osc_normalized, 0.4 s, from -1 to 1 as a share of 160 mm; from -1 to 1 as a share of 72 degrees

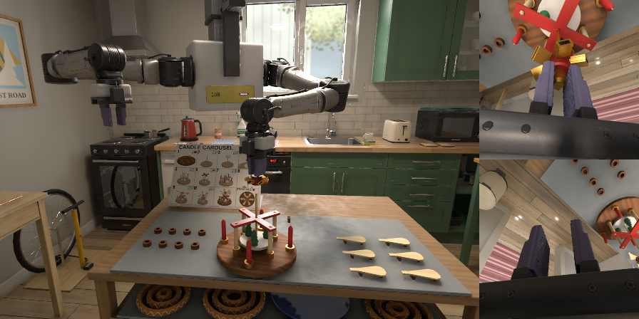R 340 -431 1287, 0 0 -100, -48 87 0, 28. L 488 -48 1139, 0 0 -100, 89 46 0, 15. Base. Camera 1216 -350 1360, -92 31 -23, 33 95 -1

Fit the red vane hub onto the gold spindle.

[0.000, 0.000, 0.000, 0.000, 0.000, 0.000, 0.40, 0.005, -0.021, -0.118, 0.000, 0.000, 0.000, 0.83, 0.000, 0.000, 0.000]
